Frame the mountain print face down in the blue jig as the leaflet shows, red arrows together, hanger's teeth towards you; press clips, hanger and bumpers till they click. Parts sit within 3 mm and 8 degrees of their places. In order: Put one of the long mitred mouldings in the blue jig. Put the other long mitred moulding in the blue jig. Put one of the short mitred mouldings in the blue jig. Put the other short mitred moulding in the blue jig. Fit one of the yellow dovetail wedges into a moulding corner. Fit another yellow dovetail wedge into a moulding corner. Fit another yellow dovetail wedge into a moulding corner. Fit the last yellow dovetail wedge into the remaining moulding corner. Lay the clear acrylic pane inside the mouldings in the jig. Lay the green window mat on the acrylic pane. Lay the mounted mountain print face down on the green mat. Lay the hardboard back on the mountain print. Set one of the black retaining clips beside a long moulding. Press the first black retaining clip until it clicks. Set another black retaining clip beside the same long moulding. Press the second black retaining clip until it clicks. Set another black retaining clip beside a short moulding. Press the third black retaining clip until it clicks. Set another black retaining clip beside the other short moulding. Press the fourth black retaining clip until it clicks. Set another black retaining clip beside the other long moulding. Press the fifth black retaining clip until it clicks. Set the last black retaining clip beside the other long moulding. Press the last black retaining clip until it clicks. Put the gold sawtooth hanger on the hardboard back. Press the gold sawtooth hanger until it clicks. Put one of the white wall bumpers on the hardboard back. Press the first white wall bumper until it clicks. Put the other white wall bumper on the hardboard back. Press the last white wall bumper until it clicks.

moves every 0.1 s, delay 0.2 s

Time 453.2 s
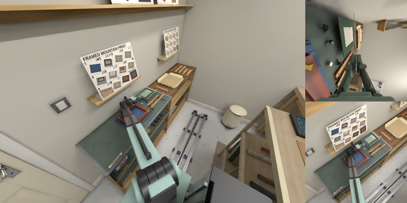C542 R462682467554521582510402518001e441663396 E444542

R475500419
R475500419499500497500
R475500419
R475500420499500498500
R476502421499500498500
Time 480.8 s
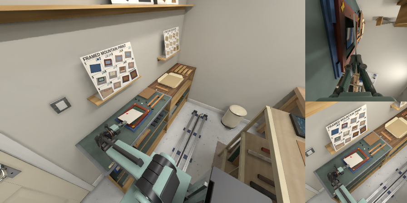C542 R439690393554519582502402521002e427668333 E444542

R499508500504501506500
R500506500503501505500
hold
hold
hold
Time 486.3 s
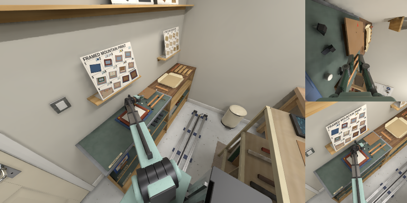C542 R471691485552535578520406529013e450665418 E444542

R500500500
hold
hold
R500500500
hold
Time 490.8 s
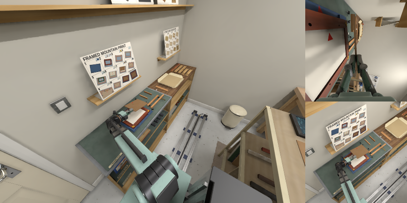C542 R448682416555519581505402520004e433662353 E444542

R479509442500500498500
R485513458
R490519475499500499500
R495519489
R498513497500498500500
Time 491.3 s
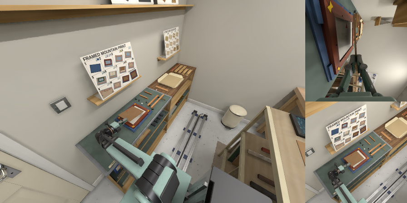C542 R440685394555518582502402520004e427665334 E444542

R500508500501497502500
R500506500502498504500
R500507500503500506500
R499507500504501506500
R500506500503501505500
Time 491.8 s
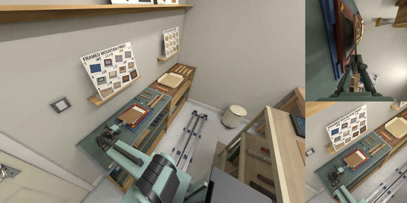C542 R439690393553519583505402519004e428669333 E444542

hold
hold
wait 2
R500500500500500500510
R500500500500500500507
hold
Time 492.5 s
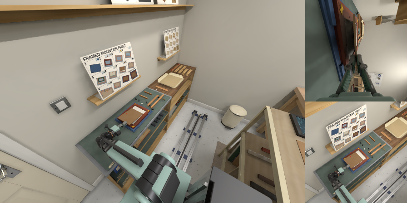C542 R439691393553519583510402516004e428670333 E444542

hold
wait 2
R500503500
R500508500500501501500
R500513500499501501500
R500516501
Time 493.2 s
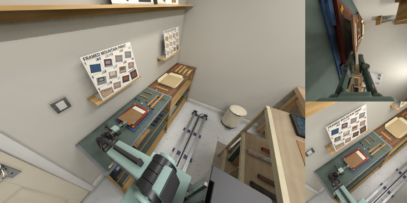C542 R439692393553519583510402516013e428671333 E444542

R500516501
R499514500499500501500
R497510496
R494505491
R490499492497500501500
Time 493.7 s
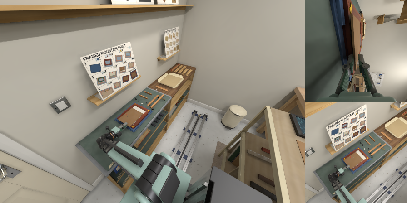C542 R439698393553520582511402517013e427675333 E444542

R486494499494500504500
R485491508490500506500
R484490513489500508500
R489491515490500506500
R497495516494500504500
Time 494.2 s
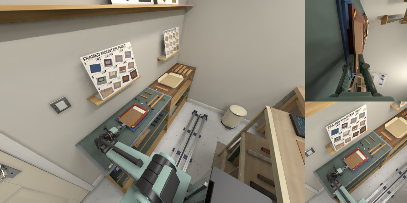C542 R434697392552529580516404524013e423669335 E444542

R505498517
R510501517
R511501517
R511501517500500500500
R511500516
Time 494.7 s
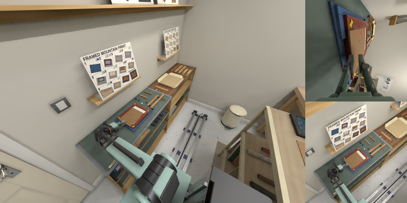C542 R434695399551537578521407531013e424665341 E444542

R510500514
R508500512
R506500509
R504501507
hold
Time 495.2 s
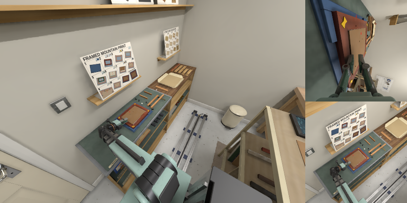C542 R438695405551538578521407531013e427665346 E444542

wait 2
R500500500
hold
R500499500
R500496500
R500491500
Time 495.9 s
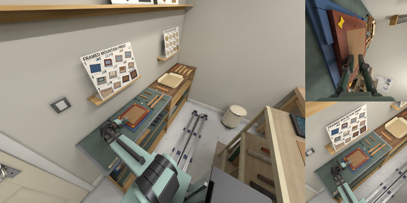C542 R439695407551537578521407531013e428665347 E444542

R500490500
R500491500
hold
hold
hold
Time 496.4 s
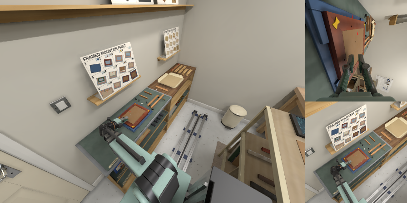C542 R439692407551538578521407531013e428662347 E444542

hold
R506496507502501506526
R514491516504502513500
R524487528506506523500
R531485536508509532500
R534489539509513538500
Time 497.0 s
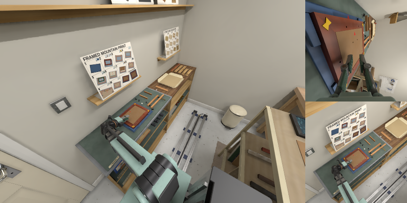C542 R443690411548541578533410527038e433659350 E444542

R534493538509516541500
R532498536508519542500
R530500536508520543500
R530501535507520543500
R529502535507520542500
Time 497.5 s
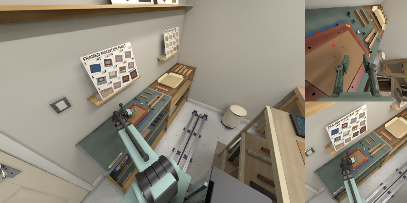C542 R457687427537557573582443504039e449649365 E444542

R530502534507521542500
R529501535507521542500
R529501535507521542500
R530501535506521542500
R530501535505522541500
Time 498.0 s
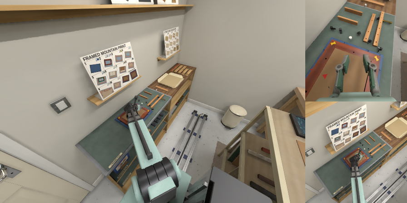C542 R469688442519568571596502472039e467645379 E444542

R531501536502524541500
R531501536498526540500
R531501536495527539500
R530502535491528537500
R530502535489528536500
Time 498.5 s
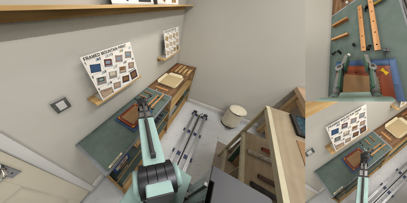C542 R482689458501573568563552442039e485643394 E444542

R530502535488528536500
R530502535488528536500
R530501536488528536500
R530501536488528536500
R530501536488527537500
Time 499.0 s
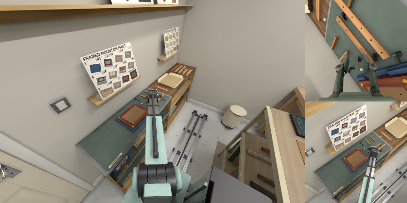C542 R495689473485581557501558418039e503641415 E444542

R531502536487527536500
R532505537486526535500
R533510538485525532500
R532514537485521527500
R528516533486517522500
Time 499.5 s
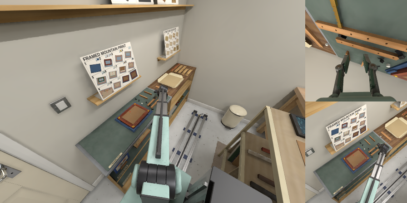C542 R508691488465579551445526421039e525644435 E444542

R521514524490511515500
R514510516493507510500
R507505508
hold
R501501501
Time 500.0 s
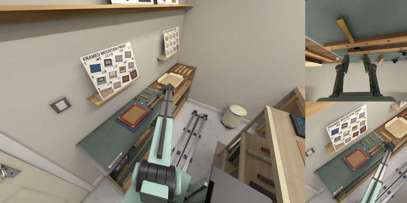C542 R516696498455577546429501430039e537649448 E444542

R500500500500500500500
hold
R500500500
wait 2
R500496500497498495495
R500491500494495490500
R500487501489491482500
R500487502485488476500
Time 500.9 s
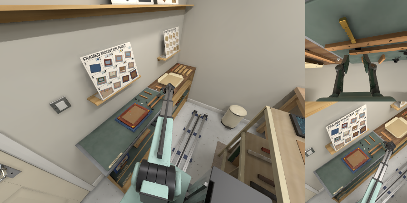C542 R516695499458580543430501428035e536647450 E444542

R500493502481486472500
R500502502478487472500
R501511502479490475500
R501517502481493479500
R500516501486495485500
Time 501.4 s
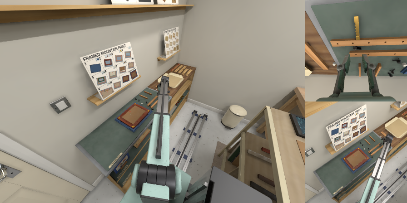C542 R517694499485598514446504416034e523636466 E444542

R500512500490497490500
R500507500
hold
hold
hold
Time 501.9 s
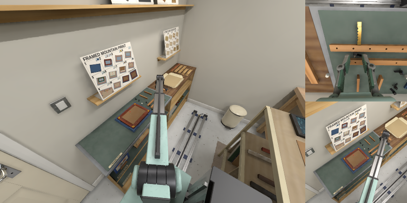C542 R517698500500600500450500414034e516640475 E444542

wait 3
R496495491500496499490
R492490481500490499500
R485484464500482498500
R480481451500475498500
R475483440500470497500
R473487434500466497500
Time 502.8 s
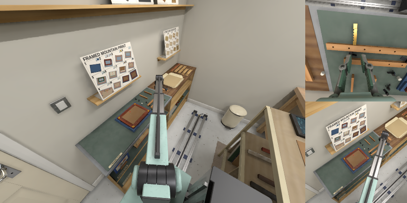C542 R514695492501600500462500408024e511636465 E444542

R473496433500466497500
R474503436499467497500
R478509445499471497500
R482512455499476498500
R487511468499483499500
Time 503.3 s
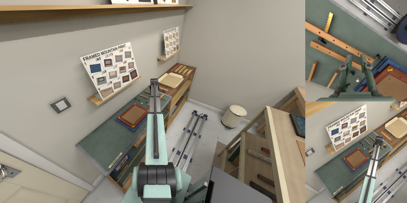C542 R503692465505600502509501400024e499634437 E444542

R491508479499489499500
R495504490
R498502496
hold
hold
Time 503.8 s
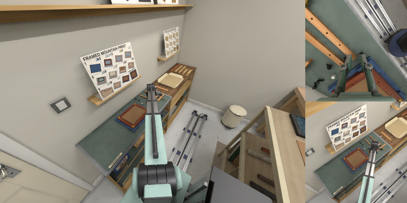C542 R498695454507600502529500404024e496637428 E444542

R500500500
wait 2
R500492499501493501494
R501483498501485502500
R502476497502473503500
R503475496503464503500
R503482495505457503500
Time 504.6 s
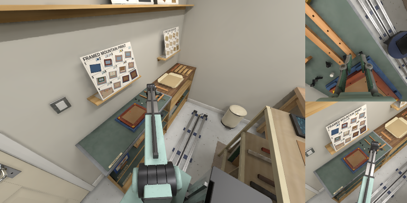C542 R499692453505600503539501408019e497633426 E444542

R503490495506453502500
R504498495507451502500
R504501495507451501500
R504502494508451501500
R503502494509451500500
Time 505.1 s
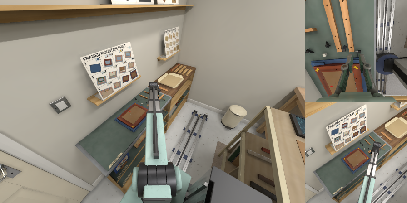C542 R500687451497599512586509450018e503630419 E444542

R503502494511451499500
R503503494512451499500
R503507494512452498500
R504513495512455498500
R503520496511461498500
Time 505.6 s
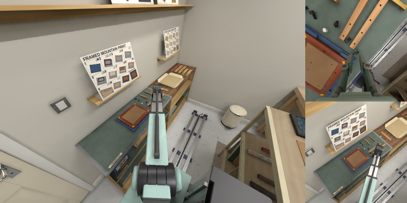C542 R501688449485597520597510521018e509632412 E444542

R502525496510467498500
R502524497508476498500
R502518498505484499500
R501511499503492499500
hold
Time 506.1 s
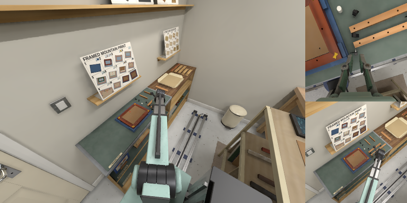C542 R502696447477594524575501566018e514641408 E444542

hold
hold
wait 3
R499506500
R499511500
R499513500
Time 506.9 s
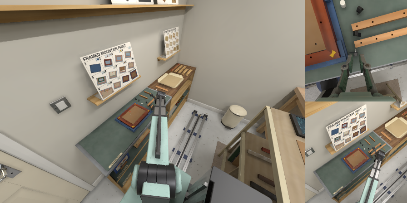C542 R503698447476594525572500570018e514642408 E444542

R499511500
R500507500
hold
hold
hold
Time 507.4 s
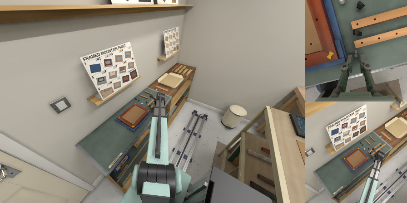C542 R502703447476594525572500570018e514645408 E444542

R500500500500500500482
hold
hold
hold
hold
hold
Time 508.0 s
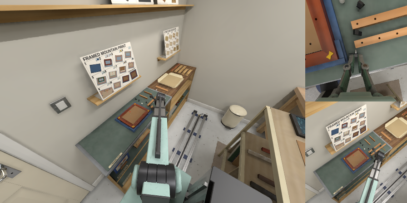C542 R502703447476594525572500570009e514645408 E444542

R500499500
R499490500
R498478498501499499500
R494460494504496496500
R488447489507492492500
R479440485511486485500
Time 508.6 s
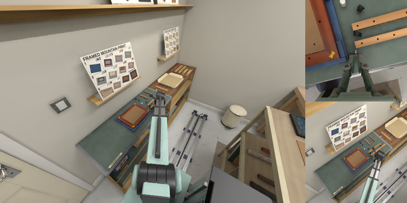C542 R502696446477594526571498571009e513640407 E444542

R471442483514480479500
R462458483515474473500
R457475485515471469500
R454489487515469467500
R453494488515469466500
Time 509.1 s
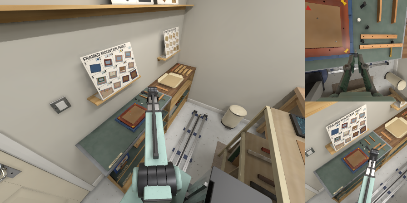C542 R489676440496592539542466584009e493624393 E444542

R453495488513469465500
R452495487511471464500
R450496487509473462500
R450496487507475460500
R449496487505477458500
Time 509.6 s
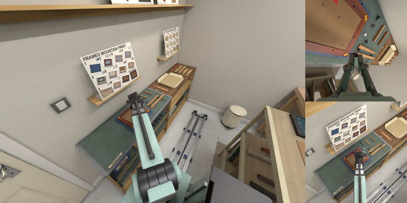C542 R469674434520578559479445581009e467628377 E444542

R449497487503479457500
R447502488502481456500
R445510488502483457500
R444524491502486461500
R447536494502490467500
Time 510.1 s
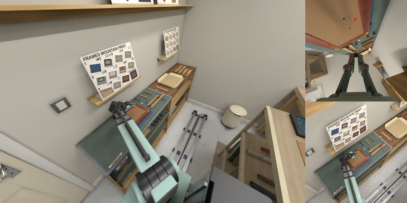C542 R447674429542554573428472563009e438640368 E444542

R456541497502494476500
R467539499501497484500
R478529499500498491500
R486520500500499495500
R493511500
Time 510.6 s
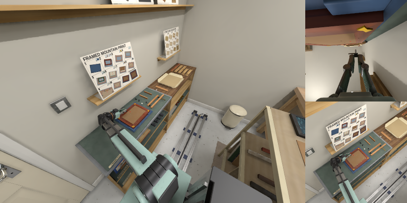C542 R429689427551535578417498555009e417661365 E444542

R497505500500500499500
hold
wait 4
R499502499
R499505497
R499507497
